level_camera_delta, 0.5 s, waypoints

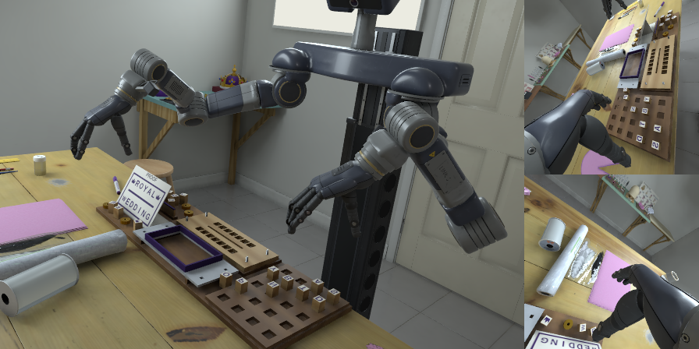R -350 326 1028, 0 100 1, -84 1 -54, 96, tips 15 -12 123, 21 106 124, 4 106 125, -13 107 122, -28 104 102. L 151 338 744, 0 100 0, 100 0 -9, 96, tips 15 12 123, 21 -106 124, 4 -106 125, -13 -107 122, -28 -104 102. Base. Camera 530, 3 32 95, 99 -10 0

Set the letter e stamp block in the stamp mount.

R491508498499502501500t500500500i500500500r500500500 L557506494501551500500 B500500500
